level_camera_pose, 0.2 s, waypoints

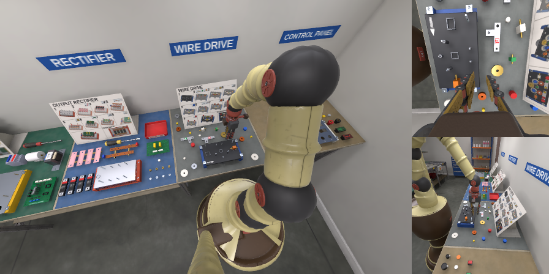R 144 756 469, 1 100 0, -22 1 98, 30. Base. Camera 1727, 0 86 51, 100 0 0
R536689367501600500478501598030 B500500500

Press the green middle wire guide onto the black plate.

R528692380500600500478500598030
